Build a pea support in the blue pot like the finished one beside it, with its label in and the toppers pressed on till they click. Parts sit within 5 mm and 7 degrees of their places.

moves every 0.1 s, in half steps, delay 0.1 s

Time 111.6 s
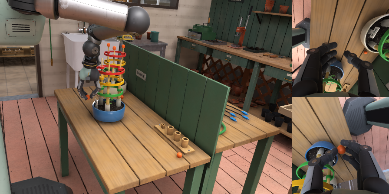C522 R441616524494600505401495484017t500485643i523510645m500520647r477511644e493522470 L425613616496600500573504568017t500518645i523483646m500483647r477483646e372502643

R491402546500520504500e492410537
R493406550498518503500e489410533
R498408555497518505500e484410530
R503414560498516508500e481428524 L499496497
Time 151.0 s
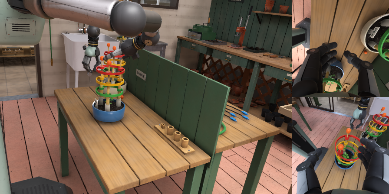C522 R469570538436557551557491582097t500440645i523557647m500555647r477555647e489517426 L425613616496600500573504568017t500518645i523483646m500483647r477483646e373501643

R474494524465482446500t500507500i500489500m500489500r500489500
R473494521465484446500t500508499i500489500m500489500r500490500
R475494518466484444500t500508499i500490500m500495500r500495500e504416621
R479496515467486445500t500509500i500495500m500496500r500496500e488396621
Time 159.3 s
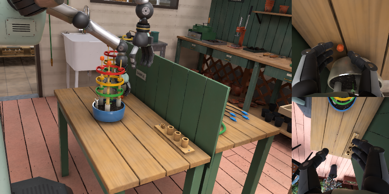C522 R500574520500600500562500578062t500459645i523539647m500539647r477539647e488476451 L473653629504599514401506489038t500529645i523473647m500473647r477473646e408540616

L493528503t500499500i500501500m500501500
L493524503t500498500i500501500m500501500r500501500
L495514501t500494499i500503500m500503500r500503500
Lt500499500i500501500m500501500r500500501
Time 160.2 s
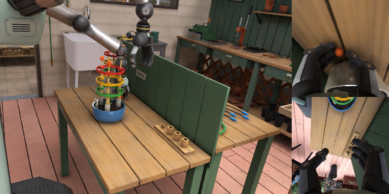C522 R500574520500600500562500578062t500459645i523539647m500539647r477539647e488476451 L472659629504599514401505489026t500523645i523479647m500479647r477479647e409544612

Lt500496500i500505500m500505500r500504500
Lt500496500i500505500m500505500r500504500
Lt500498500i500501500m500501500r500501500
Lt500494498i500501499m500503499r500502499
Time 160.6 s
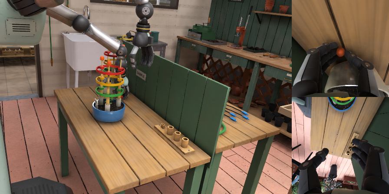C522 R500574520500600500562500578062t500459645i523539647m500539647r477539647e488476451 L473659629504599514401506489019t500519645i523484647m500483647r477484646e409544612

Lt500490496i500503499m500505498r500503499
Lt500490496i500504499m500506498r500504499
Lt500490497i500505499m500509497r500504499
Lt500492498m500510497
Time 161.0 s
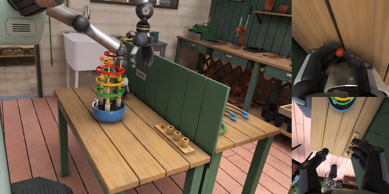C522 R500574520500600500562500578062t500459645i523539647m500539647r477539647e488476451 L472659629504599514401505489016t500515643i523487646m500481647r477487645e409544612

Lm500511496r500503499
Li500502499m500512496
L498498499t500492497
L498496499
L498482499500502500500
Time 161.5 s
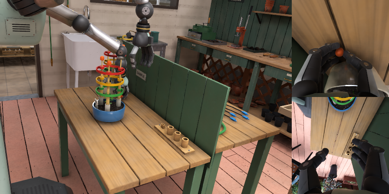C522 R500574520500600500562500578062t500459645i523539647m500539647r477539647e488476451 L473659629504599514401505489016t500515644i523490645m500481647r477490645e409544612

L499464497502508501500
L507446488507528504500e505460515
L514432476510546506500t500493497e513446513
L521416466510558506500e516438512
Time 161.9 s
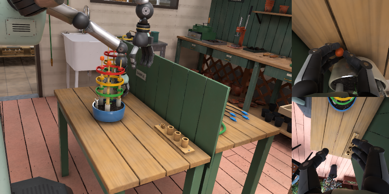C522 R500574520500600500562500578062t500459645i523539647m500539647r477539647e488476451 L473653628504599516400504499016t500515644i523490644m500481647r477490644e409539616

L520408459510560506500e512434512
L519402453509562505500e509430512
L511400451508564507500e508430510
L509400450506562506500e505430508
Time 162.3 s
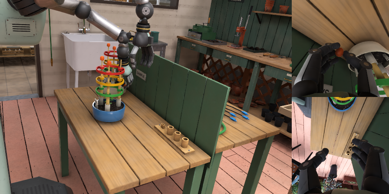C522 R501574520500600500562500578062t500459645i523539647m500539647r477539647e488476451 L479634620509598520410499543016t500515644i523490644m500481647r477490644e410524620

L507400446501562505500
L501402444500564507500
L499402443500562504500
L496406441497562505500
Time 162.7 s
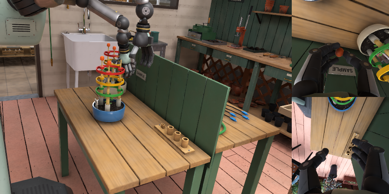C522 R500574520500600500562500578062t500459645i523539647m500539647r477539647e488476451 L481612609514598517440494580016t500515644i523490644m500481647r477490644e410509622

L493406438497564505500e495434497
L489410437496562507500t500493498m500513496
L488412434494562506500
L486414431491562507500
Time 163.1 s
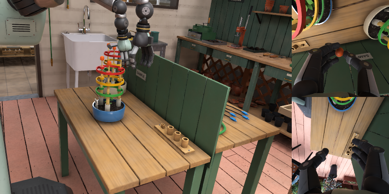C522 R500574520500600500562500578062t500459645i523539647m500539647r477539647e488476451 L480592595516598508483495598016t500515644i523490644m500481647r477490644e408495623

L484418430491562507500
L484428430489562507500t500494498m500512497
L485440428488562509500i500500501m500510497r500500501
L488462434488558509500t500495499i500499501
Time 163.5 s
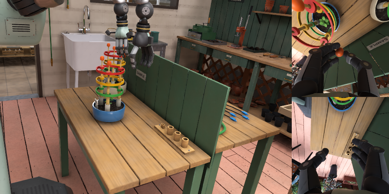C522 R500574520500600500562500578062t500459645i523539647m500539647r477539647e488476451 L477575580512599494529502596016t500515644i523490644m500481647r477490644e407485621

L489484444489552507500t500496499r500499501e520488475
L494504464491538504500t500498499i500498500m500509497r500498500e516496481
L496518484493524503500t500498499m500508497r500498500e512510491
L496518495496512502500t500499500i500498501m500507498r500498501
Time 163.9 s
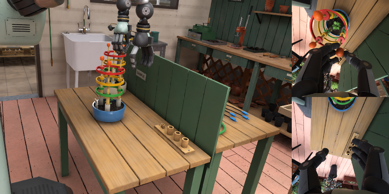C522 R501574520500600500562500578062t500459645i523539647m500539647r477539647e488476451 L475571568502599483562512578017t500516645i523489645m500481647r477489645e410482616

L497510498497506501500t500497499m500507498
Lt500494498i500501500m500508497r500501500
L496500500i500501500m500508498
Lt500495498m500507498r500501499
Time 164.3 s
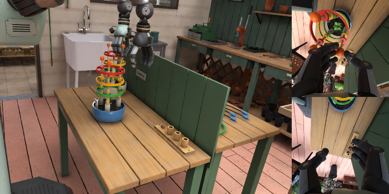C522 R501574520500600500562500578062t500459645i523539647m500539647r477539647e488476451 L475573567500598481567514573017t500517645i523488646m500482647r477487646e411484616

hold
Lt500497499i500499500m500507498r500499500
hold
hold
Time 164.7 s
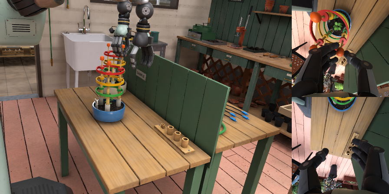C522 R501574520500600500562500578062t500459645i523539647m500539647r477539647e488476451 L475574567500598481566514573017t500517645i523488646m500482647r477488645e411484616

Lt500495499i500501500m500508498
L497502501t500494498r500501500
L498506499
L498510499t500495498m500507498
L498510499t500497499i500499500r500499500
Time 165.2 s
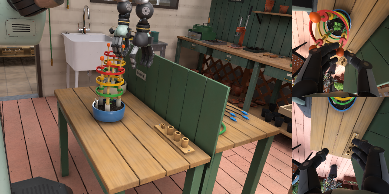C522 R500574520500600500562500578062t500459645i523539647m500539647r477539647e488476451 L475574567500598481566514573017t500517645i523488646m500482647r477488645e411484616

L497510498t500498499m500506498
L497510498r500498501
L497510501i500499500
L497508501t500495499i500501500m500507498r500501500
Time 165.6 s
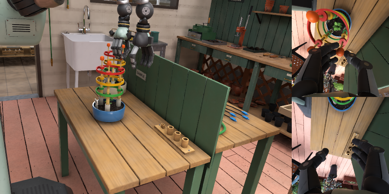C522 R501574520500600500562500578062t500459645i523539647m500539647r477539647e488476451 L475577567500598481566514573017t500517645i523488646m500482647r477487646e412486616

L497510501t500493498m500508498
L498510499
L498506499t500495498m500507498
Lt500497499i500499500m500507498r500499500
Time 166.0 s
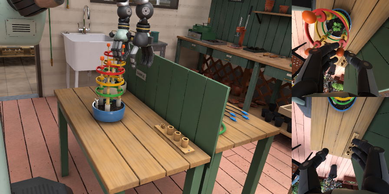C522 R501574520500600500562500578062t500459645i523539647m500539647r477539647e488476451 L475579567500598481566514574016t500516645i523488646m500482648r477488646e412487616

L496500500t500498499m500506498
hold
Lt500498499i500499500m500505498
Lt500497499m500506498
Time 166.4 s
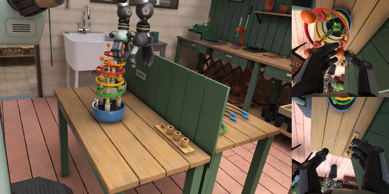C522 R500574520500600500562500578062t500459645i523539647m500539647r477539647e488476451 L475580567500598481566514573017t500517645i523488646m500482647r477487646e412487616

Lt500495499i500501500m500507498r500501500
L497500501t500493498m500508498r500502500
Lt500492497i500502499r500502499
L497500501t500493498
Lt500496499i500501500m500507498r500499500
Lt500497499i500499501
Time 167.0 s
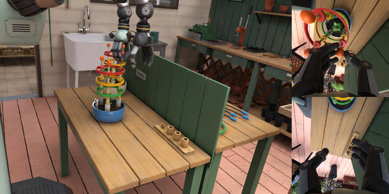C522 R501574520500600500562500578062t500459645i523539647m500539647r477539647e488476451 L475580567500598481566514573016t500516645i523489645m500482647r477489645e412487616

Lt500498500m500505499
Lt500499500i500500499m500501500r500501500
Lt500500499i500500499m500499500
Lr500500499
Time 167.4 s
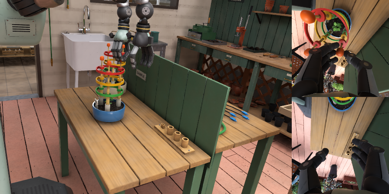C522 R501574520500600500562500578062t500459645i523539647m500539647r477539647e488476451 L475580567500598481566514573018t500517645i523489645m500481648r477488646e412487616

Lt500501500i500498500m500499500r500499500
Lr500498500
Lt500504500i500496500m500497499r500496500
Lt500507500i500492501m500494499r500491501
Lt500509500i500490501r500489501
Li500491501m500497500
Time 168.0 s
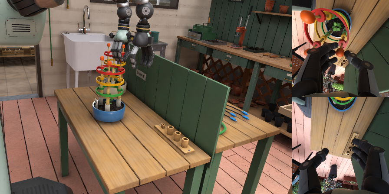C522 R501574520500600500562500578062t500459645i523539647m500539647r477539647e488476451 L475580567500598481566514573024t500520645i523484645m500478647r477484645e412488616

Lt500504500r500495501
hold
L497500501503502499500t500502500i500497501m500499500r500497501
L498502499505502499500t500505500i500495501m500496500r500494500
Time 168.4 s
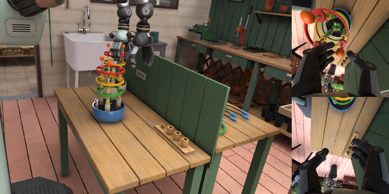C522 R501574520500600500562500578062t500459645i523539647m500539647r477539647e488476451 L475580567500598481566514573034t500526645i523476646m500475647r477476647e412488616

L497506498507500500500t500508500i500492500m500493500r500491500
L497508498509500501500t500510500i500490500m500490500r500490500
L497508498511500502500t500511500i500489500m500490500r500490500
L497508498509500501500t500508500
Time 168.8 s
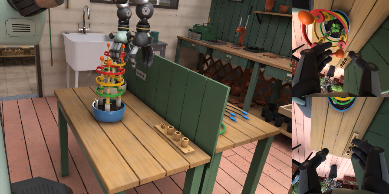C522 R501574520500600500562500578062t500459645i523539647m500539647r477539647e488476451 L475581567500599486567510574047t500533645i523469647m500468647r477468647e414487614

L497508498510500499500
L496508500510500499500
L496510500511500502500
L497516498511500502500
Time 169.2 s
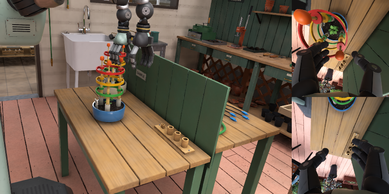C522 R501574520500600500562500578062t500459645i523539647m500539647r477539647e488476451 L475583567500600493567505574060t500540645i523461647m500462647r477462647e416487611

L497526498510500499500
L497544498507500500500
L496556500
L497546501
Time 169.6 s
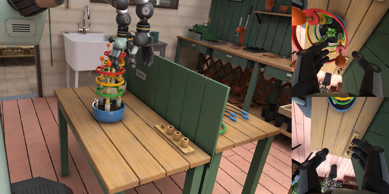C522 R501574520500600500562500578062t500459645i523539647m500539647r477539647e488476451 L475590567499600500567500574061t500540645i523461647m500462647r477461647e420489607

L496532502
L497516501
L496508500
L497502501
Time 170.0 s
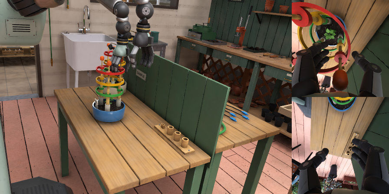C522 R501574520500600500562500578062t500459645i523539647m500539647r477539647e488476451 L475598567499600501567500574061t500540645i523461647m500462647r477461647e421494607

hold
hold
L497500501
L497504501e503498495
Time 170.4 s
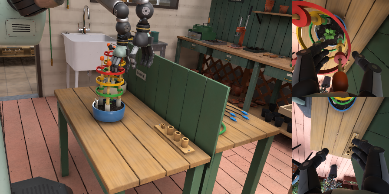C522 R501574520500600500562500578062t500459645i523539647m500539647r477539647e488476451 L475598567499600501567500574061t500540645i523461647m500462647r477461647e421494607

L496514500
L496530500
L497540501
L495532501
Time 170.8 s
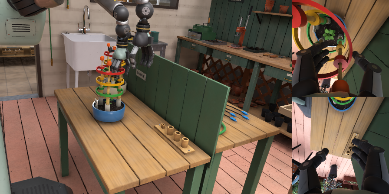C522 R500574520500600500562500578062t500459645i523539647m500539647r477539647e488476451 L475601567500600501567500574061t500540645i523461647m500462647r477461647e422496606

hold
hold
L495530504
R501500503
